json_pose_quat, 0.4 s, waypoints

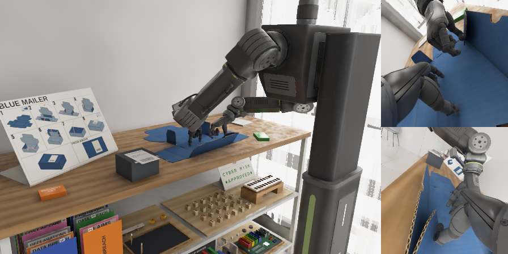R 456 -34 30, -15 23 -96, 35 92 17, 28, tips 13 11 91, 13 68 91, 5 37 62, -8 34 56, -18 33 50. L 529 42 13, 0 0 -100, -28 96 0, 48, tips 12 2 104, 13 -82 105, 5 -37 63, -8 -34 55, -17 -33 50. Base. Camera -535 965 487, 74 -62 -27, -64 -77 2
{"right": {"position": [0.456, -0.034, 0.030], "rotation": [0.094, -0.172, -0.975, -0.103], "gripper": 0.028, "thumb": [0.013, 0.011, 0.091], "index": [0.013, 0.068, 0.091], "middle": [0.005, 0.037, 0.062], "ring": [-0.008, 0.034, 0.056], "little": [-0.018, 0.033, 0.050]}, "left": {"position": [0.529, 0.042, 0.013], "rotation": [0.002, -0.143, 0.990, -0.001], "gripper": 0.048, "thumb": [0.012, 0.002, 0.104], "index": [0.013, -0.082, 0.105], "middle": [0.005, -0.037, 0.063], "ring": [-0.008, -0.034, 0.055], "little": [-0.017, -0.033, 0.050]}, "base": [0.000, 0.000, 0.000]}

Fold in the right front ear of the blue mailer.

{"right": {"position": [0.447, -0.044, 0.066], "rotation": [0.093, -0.188, -0.972, -0.105], "thumb": [0.013, 0.011, 0.090]}, "left": {"position": [0.528, 0.044, -0.001], "rotation": [0.000, -0.143, 0.990, -0.005], "gripper": 0.034, "thumb": [0.012, -0.008, 0.105], "index": [0.013, -0.075, 0.105], "middle": [0.005, -0.037, 0.062], "ring": [-0.008, -0.034, 0.056], "little": [-0.018, -0.033, 0.050]}}
